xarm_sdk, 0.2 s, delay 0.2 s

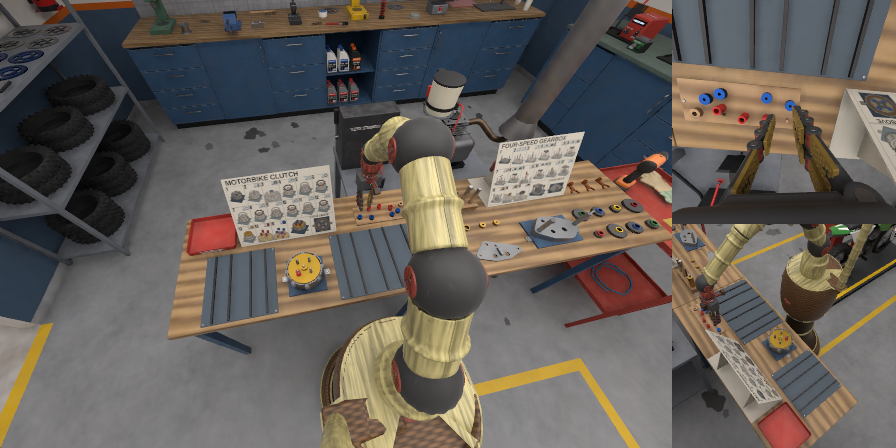R 678 -79 92, 0 1 -100, -13 99 1, 28. Base. Camera 50 177 926, 55 -11 -83, -20 -98 0
arm.set_servo_cartesian([677.5, -79.3, 91.6, 179.4, -0.2, -172.6])
arm.set_gripper_position(182)
base.move(0.0, 0.0, 0.0)

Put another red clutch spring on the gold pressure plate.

arm.set_servo_cartesian([709.6, -120.2, 67.4, 179.9, 0.2, -172.6])
